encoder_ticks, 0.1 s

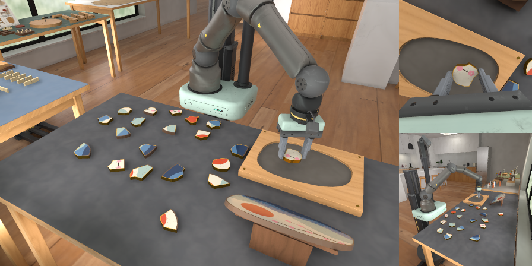R joints -45 43 10 76 -8 62 28, 435 476 853, 0 -1 -100, 45 -89 1, 54. Torso joints 412. Base. Camera 1115 514 1339, -74 -37 -56, -46 89 1
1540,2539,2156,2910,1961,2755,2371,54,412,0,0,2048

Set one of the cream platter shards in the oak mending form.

1507,2590,2164,2840,1953,2770,2370,44,412,0,0,2048
